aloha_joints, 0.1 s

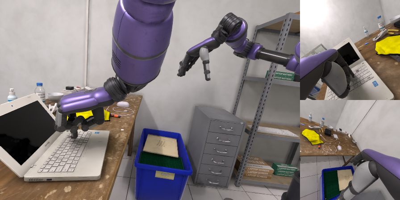R joints 109 11 -82 108 69 -99 93, 660 67 332, 0 0 -100, 100 0 0, 168, tips 26 -18 216, 37 182 218, 7 183 219, -22 184 213, -49 181 180. L joints -47 113 25 112 38 -67 121, 740 752 50, 19 12 -97, -55 -81 -21, 0, tips 37 -77 140, 31 -82 217, 10 -77 130, -17 -70 116, -39 -68 104. Torso joints 398. Camera 172 932 350, 68 -70 -22, -69 -71 13
[-0.825, 1.972, 0.431, 1.952, 0.655, -1.168, 2.106, 0.00, 0.037, -0.077, 0.140, 0.031, -0.082, 0.217, 0.010, -0.077, 0.130, -0.017, -0.070, 0.116, -0.039, -0.068, 0.104, 1.897, 0.199, -1.434, 1.880, 1.201, -1.735, 1.622, 1.00, 0.026, -0.018, 0.216, 0.037, 0.182, 0.218, 0.007, 0.183, 0.219, -0.022, 0.184, 0.213, -0.049, 0.181, 0.180, 0.398]

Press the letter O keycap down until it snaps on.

[-0.828, 1.970, 0.431, 1.952, 0.652, -1.163, 2.109, 0.00, 0.037, -0.077, 0.141, 0.030, -0.084, 0.218, 0.011, -0.077, 0.130, -0.017, -0.070, 0.116, -0.038, -0.068, 0.105, 1.897, 0.199, -1.434, 1.879, 1.201, -1.735, 1.621, 1.00, 0.026, -0.018, 0.216, 0.037, 0.182, 0.218, 0.007, 0.183, 0.219, -0.022, 0.184, 0.213, -0.049, 0.181, 0.180, 0.398]
